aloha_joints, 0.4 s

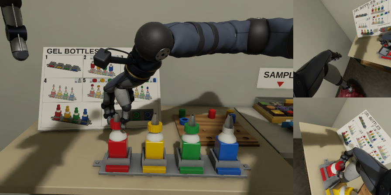R joints 90 19 -91 96 53 -86 87, 585 -15 125, 0 1 -100, 99 -15 0, 28, tips 15 25 124, 24 68 125, 6 67 125, -10 42 56, -22 42 51. L joints 100 53 -67 111 76 -97 53, 523 227 323, 0 0 -100, -100 0 0, 96, tips 15 12 123, 21 -106 124, 4 -106 125, -13 -107 122, -28 -104 102. Torso joints 586. Base. Camera 201 323 351, 62 -72 -31, -75 -66 2
[1.750, 0.925, -1.161, 1.929, 1.322, -1.691, 0.932, 1.00, 0.015, 0.012, 0.123, 0.021, -0.106, 0.124, 0.004, -0.106, 0.125, -0.013, -0.107, 0.122, -0.028, -0.104, 0.102, 1.568, 0.333, -1.590, 1.674, 0.920, -1.497, 1.524, 0.29, 0.015, 0.025, 0.124, 0.024, 0.068, 0.125, 0.006, 0.067, 0.125, -0.010, 0.042, 0.056, -0.022, 0.042, 0.051, 0.586, 0.000, 0.000, 0.000]

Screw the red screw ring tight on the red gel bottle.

[1.748, 0.925, -1.161, 1.930, 1.321, -1.690, 0.932, 1.00, 0.015, 0.012, 0.123, 0.021, -0.106, 0.124, 0.004, -0.106, 0.125, -0.013, -0.107, 0.122, -0.028, -0.104, 0.102, 1.614, 0.088, -1.655, 1.375, 1.084, -1.858, 2.102, 0.14, 0.017, 0.042, 0.119, 0.023, 0.060, 0.123, 0.006, 0.059, 0.122, -0.011, 0.041, 0.057, -0.021, 0.042, 0.051, 0.587, 0.000, 0.000, 0.000]
